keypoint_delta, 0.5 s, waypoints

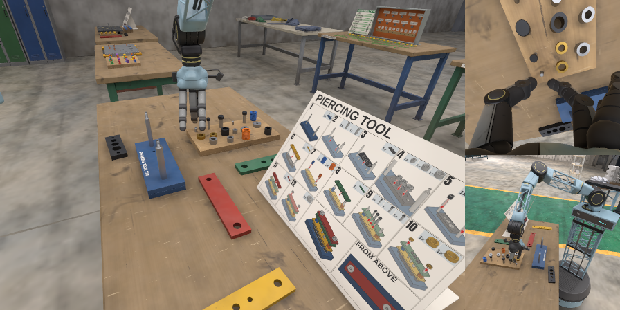R -129 382 862, 0 100 -1, 6 -1 -100, 20, tips 0 -23 176, 30 125 157, 0 20 178, -30 125 157. Base. Camera 471, 1 54 84, 100 -1 0

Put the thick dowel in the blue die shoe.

R500544499499499506500499497t500499500i500501500m500500500r500501500
